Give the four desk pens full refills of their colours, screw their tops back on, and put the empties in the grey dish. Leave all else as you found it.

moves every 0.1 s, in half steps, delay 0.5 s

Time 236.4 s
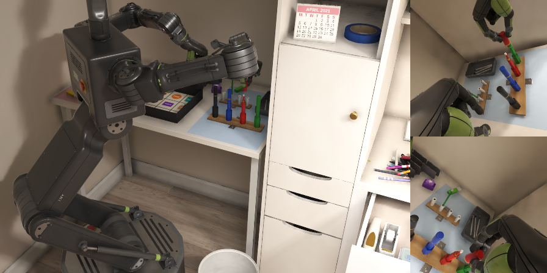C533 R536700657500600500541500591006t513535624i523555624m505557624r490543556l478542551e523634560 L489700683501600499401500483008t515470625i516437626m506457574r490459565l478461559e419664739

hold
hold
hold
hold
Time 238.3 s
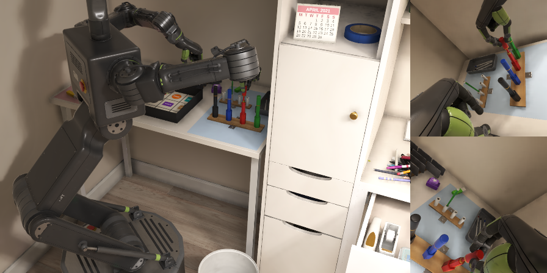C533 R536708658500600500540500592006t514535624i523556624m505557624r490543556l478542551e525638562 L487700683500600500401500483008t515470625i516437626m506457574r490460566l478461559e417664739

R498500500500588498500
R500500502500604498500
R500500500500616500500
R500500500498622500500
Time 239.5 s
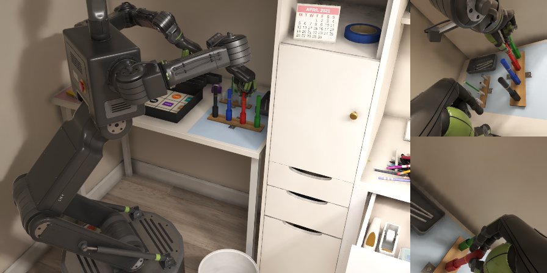C533 R537713658501600500586500449006t515536624i524556625m505557624r490543556l478542551e519644600 L487700684500600500401500483008t515470625i516437626m506457574r490460566l478461559e417664739

R497502494500600502500e465514546
R500498498502568500500e474508535
R498498498502528500500
R498500498502506500500
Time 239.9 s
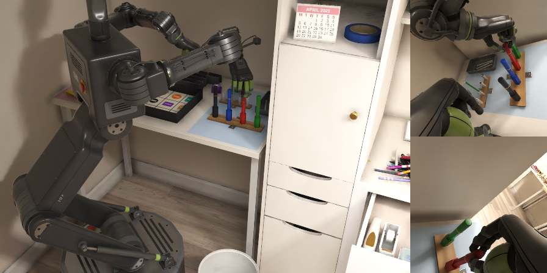C533 R537713658501600500514500401006t515536624i524556625m506557624r490543556l478542551e512651614 L487700684500600500401500483008t515470625i516437626m506457574r490460566l478461559e417664739

hold
hold
R500500496500492500500t502514495i498493497m500494497
R498500496500476500500t501506498i499497499m500497499
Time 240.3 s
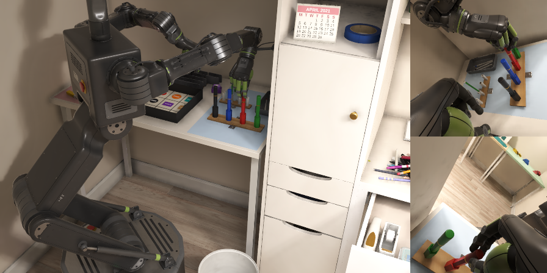C533 R537713658500600499455499411006t514535624i523556624m506557624r490543556l478542551e507652621 L487700684500600500401500483008t515470625i516437626m506457574r490460566l478461559e417664739

R497500494500438500500t500499500i500501500m500501500e519486476
R497498494500402502500t500498500i500502500m500503500e534488458
R500496498502384500500t499496500i500504500m500505500e537482450
R502496500502378500500t499496500i500504500m500505500
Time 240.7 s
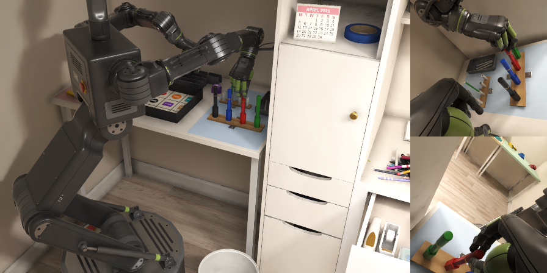C533 R537713658500600500454500411006t514535624i523556624m506557624r490543556l478542551e507652621 L487700684500600500401500483008t515470625i516437626m506457574r490460566l478461559e417664739

R500496500502378500500m500503500
R498496498500380500500t500498500i501502501m500503501r500498503l500499501
R498496496500380500500t501499500i500503501r500498506l501497503e530472424
R498498496500380500500i500503501m501502501r500498506l501497505
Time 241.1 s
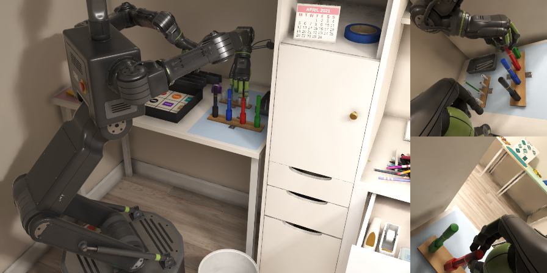C533 R536713658499600499506499400011t515533624i523558624m505559624r490543556l478542551e513648613 L487700684500600500401500483008t515470625i516437626m506457574r490460566l478461559e417665739

R498498498500380500500r500500503l501499506
R498498498500380500500r500500502l500500504
R498498496500380502500r500500502l500500503
R498498496500384502500
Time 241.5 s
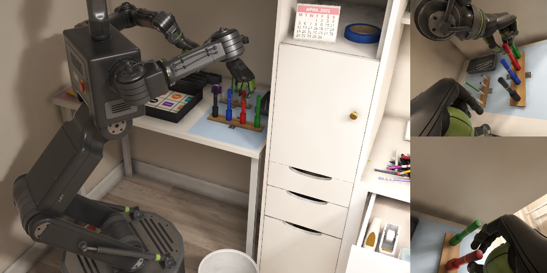C533 R537712658500600500582500443019t514529624i524562625m506564625r490541558l478541551e519639598 L487700684500600500401500483008t515470625i516437626m506457574r490460566l478461559e417664739

R500498496502400500500r500500502e506506423
R500498498502418500500r500500502l501500501
R500498500500428502500
R500498500500448502500
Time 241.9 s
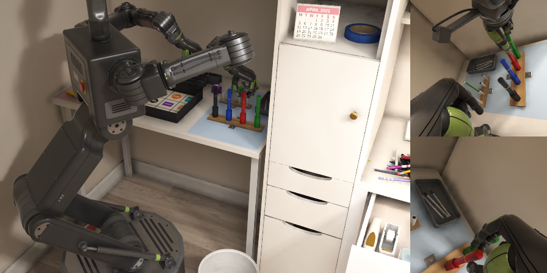C533 R536713658500600500596500529021t515529624i523565625m506565625r490540563l478539558e524637577 L487700683500600500401500483008t515470625i516437626m506457574r490460566l478461559e417664739

R500498500502478500500
hold
R500498498500500500500
hold
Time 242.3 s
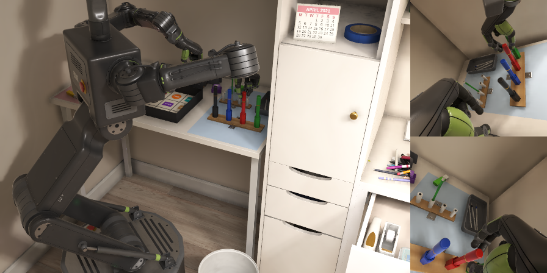C533 R536712658500600500554500584021t515529624i523565625m506565625r490540565l479539559e525638565 L487700683500600500401500483008t515470625i516437626m506457574r490460566l478461559e417664739

hold
R498498498i500499500m500499500
R498498498500502500500t500504500i500495500m500495500
R500496498500504500500
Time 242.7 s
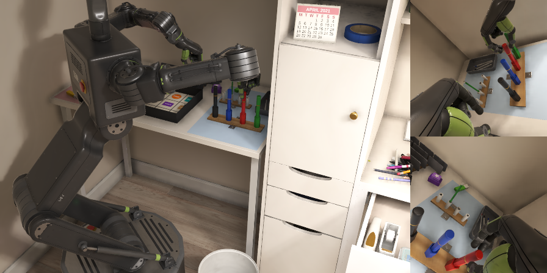C533 R536712658500600500540500592021t515529624i523565625m506565625r490540566l479539560e525639564 L487700683500600500401500483008t515470625i516437626m506457574r490460566l478461559e417664739

R500496498500506500500t500504500i500495500m500495500
Rt500504500i500496500m500496500
R498498500500506500500
R498500500500514500500t500503499i500498499m500498499
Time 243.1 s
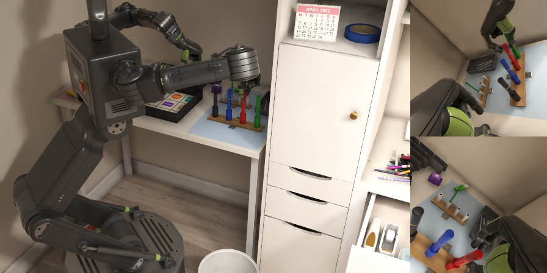C533 R536712658500600500540500592018t515530624i524563625m506563625r490540566l479539560e525639564 L487700683500600500401500483008t515470625i516437626m506457574r490460566l478461559e417664739

R498500498500542500500t501510496i499495498m499495497r500500498l500500498e502504514
R498498498500570498500t502517494i498492497m499492496r500500497
R498498500500588498500t502517494r500500497l501500497
R498498500500604500500i498491497m500492497r500500497
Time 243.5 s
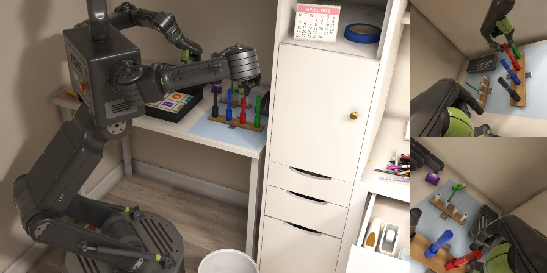C533 R537712658500600500544500590010t515533625i524558626m507558626r490540566l479539560e525638564 L487700683500600500401500483008t515470625i516437626m506457574r490460566l478461559e417664739

R498498500500614500500r500500497l501501497
R500498500500620500500r500500497e482502609
R500498500498622500500r500501497l500500498
R498498498498622500500r500501497l500500498
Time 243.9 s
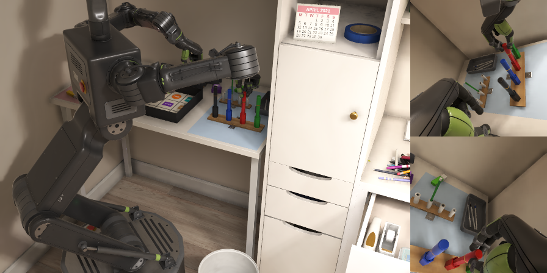C533 R536712658500600500578500562007t515535623i523558625m506557625r490540563l479539557e525638570 L487700683500600500401500483008t515470625i516437626m506457574r490460566l478461559e417664739

R498498498500622500500
R498500498500622500500
R498500496498622500500t500516495r500501498l500501499e466536576
R498498496500620500500
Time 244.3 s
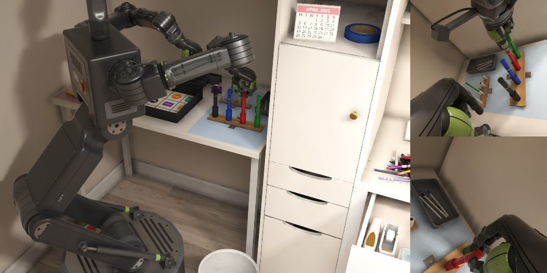C533 R537712658500600500598500481007t516535624i523557625m506556625r490540559l479540554e522639591 L487700684500600500401500483008t515470625i516437626m506457574r490460566l478461559e417664739

R498498498500616500500e468538554
R500500496500608500500r500502499l500501499e466524552
R499500494500600500500e465510546
R500498496502568498500t500514495m500494497
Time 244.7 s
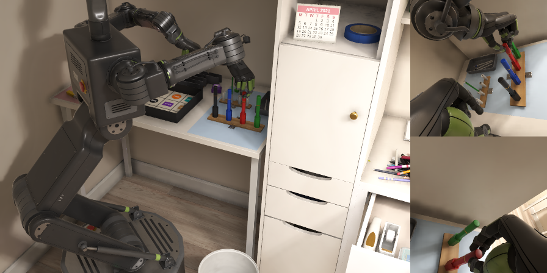C533 R537713658500600500545500411007t516535624i523557625m506557625r490541557l479540552e515646608 L487700684500600500401500483008t515470625i516437626m506457574r490460566l478461559e417664739

R500498498502528498500
hold
hold
hold
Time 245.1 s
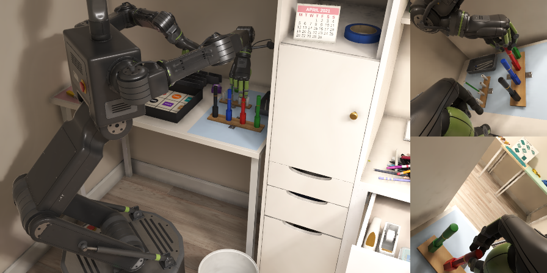C533 R536713658499600499466499406007t515535624i523557625m506556625r490543556l478542551e509651619 L487700684500600500401500483008t515470625i516437626m506457574r490460566l478461559e417664739

Re495496507
hold
R500500496
hold
Rt500515495m499493497
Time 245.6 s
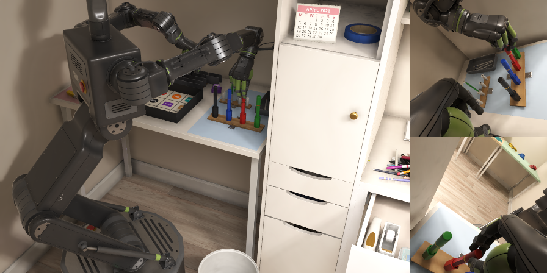C533 R536713658500600499455500411007t515535624i523557625m507557625r490543556l478542551e508652620 L487700683500600500401500483008t515470625i516437626m506457574r490460566l478461559e417664739

hold
Rt500514495i499492497m500494497
R500498496500496500500t500506498i500497499m500497499
R500498496500486500500t500499500i500501500m500501500
R499500494500452500500t500497500i499503500m500503500e514492484
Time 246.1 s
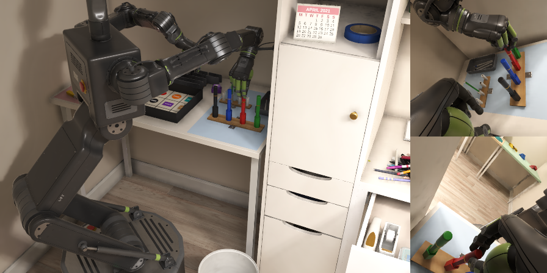C533 R537713658500600500455500411007t515535624i523557625m506557625r490543556l478542551e507651620 L487700684500600500401500483008t515470625i516437626m506457574r490460566l478461559e417664739

R499500494500412502500t500496500i500504500m500505500e528488463
R500498498502388500500t500494500i500506500m500508500r500499502l500499501e536486448
R500496500502380500500m500506500r500498506l501498505
R498496498500378500500t500498500m500503500r500498504l500499504e530466442
R498496496500380498500r500497504l500499502
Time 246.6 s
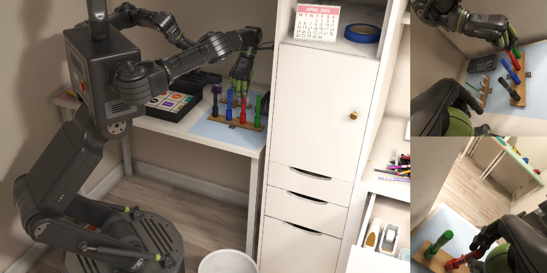C533 R537713657500600499470499405010t515533624i523559625m506558625r490543556l478542551e509650619 L487700684500600500401500483008t515470625i516437626m506457574r490460566l478461559e417664739

R498498498500380500500r500498504l500500502
R498498498500380500500
R498498496500380500500
R498498496500380500500r500500502l500500502
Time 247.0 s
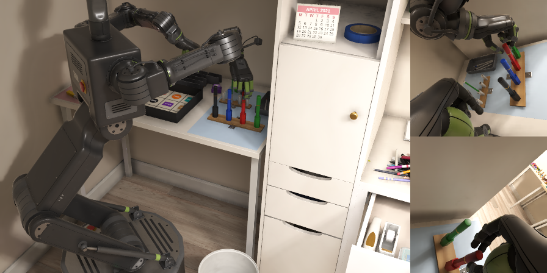C533 R537713658500600500553500415022t515528624i523565625m506565625r490541560l478540555e516644607 L487700683500600500401500483008t515470625i516437626m506457574r490460566l478461559e417664739

R498498496500380502500
R498498498500380502500r500501502l501499502
R500498498502394500500
R500500496502414500500e502504443
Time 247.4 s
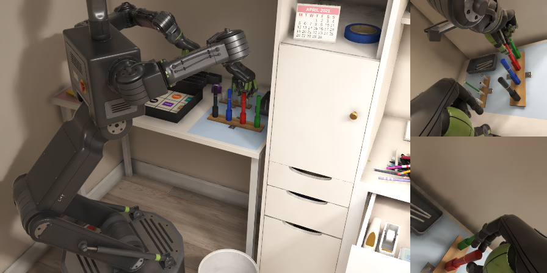C533 R537712658500600500599500489022t515528624i523565625m506565625r490539564l478540557e522637590 L487700684500600500401500483008t515470625i516437626m506457574r490460566l478461559e417664739

R500500496500426502500
R500498500500442502500
R500496502502468500500
R500498500
